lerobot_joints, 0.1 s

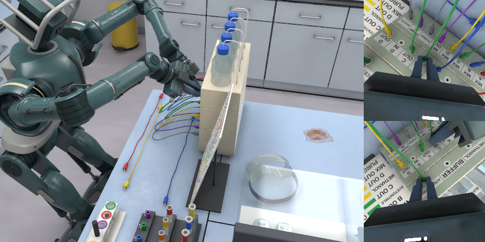R joints 119 24 -104 99 -107 52 -81, 563 12 244, 69 36 -63, 0 87 49, 12. L joints 117 45 -118 111 -116 38 -85, 564 121 158, 69 -36 -64, 0 87 -48, 12. Torso joints 282. Base. Camera 763 -1109 1048, -17 75 -64, 98 22 0
{"right_j1.pos": 118.5, "right_j2.pos": 24.2, "right_j3.pos": -104.0, "right_j4.pos": 98.8, "right_j5.pos": -106.5, "right_j6.pos": 51.6, "right_j7.pos": -80.7, "right_grip.pos": 11, "left_j1.pos": 117.2, "left_j2.pos": 45.0, "left_j3.pos": -118.2, "left_j4.pos": 110.8, "left_j5.pos": -115.8, "left_j6.pos": 37.9, "left_j7.pos": -84.9, "left_grip.pos": 11, "t1.pos": 281.9, "forward.pos": 0.0, "left.pos": 0.0, "turn_left.pos": 0.0}

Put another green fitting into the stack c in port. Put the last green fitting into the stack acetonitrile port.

{"right_j1.pos": 118.4, "right_j2.pos": 24.2, "right_j3.pos": -104.3, "right_j4.pos": 99.4, "right_j5.pos": -109.9, "right_j6.pos": 51.4, "right_j7.pos": -78.0, "right_grip.pos": 0, "left_j1.pos": 116.2, "left_j2.pos": 45.3, "left_j3.pos": -117.3, "left_j4.pos": 111.2, "left_j5.pos": -120.4, "left_j6.pos": 38.1, "left_j7.pos": -81.9, "left_grip.pos": 0, "t1.pos": 282.3, "forward.pos": 0.6, "left.pos": 0.0, "turn_left.pos": 0.0}
